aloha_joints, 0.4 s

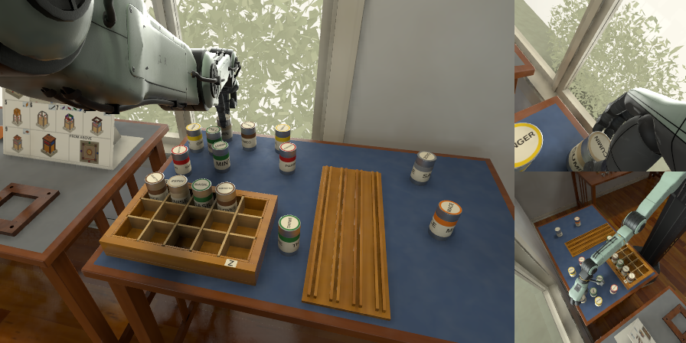R joints -21 53 28 6 -45 -11, 814 320 86, 0 0 -100, 88 48 0, 43, tips 19 25 149, 31 86 150, 8 86 150, -14 49 78. Torso joints 699. Base. Camera -22 -220 622, 71 35 -61, 43 -90 -3
[-0.367, 0.932, 0.492, 0.112, -0.786, -0.188, 0.37, 0.019, 0.025, 0.149, 0.031, 0.086, 0.150, 0.008, 0.086, 0.150, -0.014, 0.049, 0.078, 0.699, 0.000, 0.000, 0.000]

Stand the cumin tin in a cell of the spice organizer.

[-0.366, 0.883, 0.725, 0.097, -0.969, -0.164, 0.23, 0.020, 0.036, 0.147, 0.031, 0.080, 0.149, 0.008, 0.080, 0.149, -0.014, 0.048, 0.072, 0.699, 0.000, 0.000, 0.000]
